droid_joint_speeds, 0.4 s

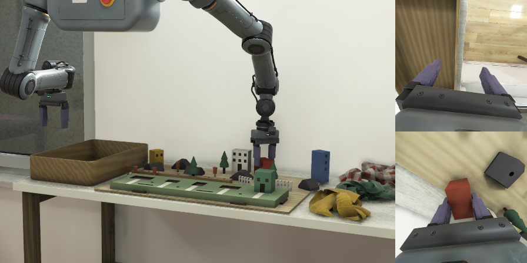R joints 58 29 -100 42 -52 -1 60, 526 -352 59, 0 0 -100, -70 71 0, 49. L joints -14 14 7 110 66 -107 -75, 300 420 179, 0 0 -100, 11 99 0, 94. Torso joints 644. Base. Camera -1718 -1038 517, 91 39 -15, 39 -92 1

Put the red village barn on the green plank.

[0.02, 0.04, 0.01, 0.06, -0.02, -0.02, 0.02, 0.62, 0.00, 0.00, 0.00, 0.00, 0.00, 0.00, 0.00, 0.00, 0.000, 0.000, 0.000, 0.000]
